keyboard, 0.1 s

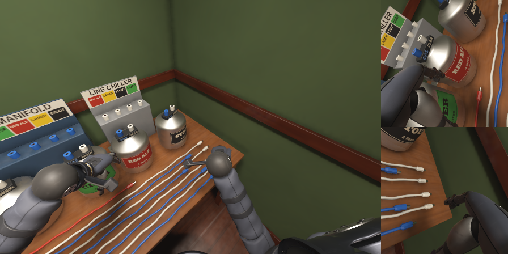R 124 539 345, 25 97 6, 9 -8 99, 96, tips 15 -12 123, 23 106 124, 6 106 125, -10 40 66, -21 39 59. L -294 480 263, -17 98 7, -9 6 -99, 96, tips 15 12 123, 23 -106 124, 6 -106 125, -10 -40 66, -21 -39 60. Base. Camera 680, 0 68 74, 100 0 0

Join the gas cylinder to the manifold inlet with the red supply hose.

B -1 0 3.7
